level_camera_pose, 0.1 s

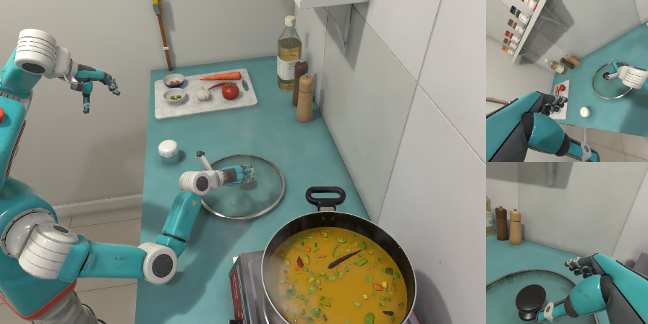R -56 760 762, 16 68 72, 97 -23 0, 61, tips 10 -5 82, 14 65 84, 3 67 83, -8 67 80, -18 66 69. L -317 458 680, 0 100 0, -60 0 -80, 63, tips 10 8 81, 14 -69 82, 3 -70 83, -8 -70 80, -19 -69 68. Camera 872, -4 69 72, 100 6 0
R486690441516568572597477500061t500500500i500500500m500500500r500500500l500500500 L421615420500600500440500420063t500500500i500500500m500500500r500500500l500500500

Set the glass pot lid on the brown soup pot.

R486691441516566574597477499061i500502499
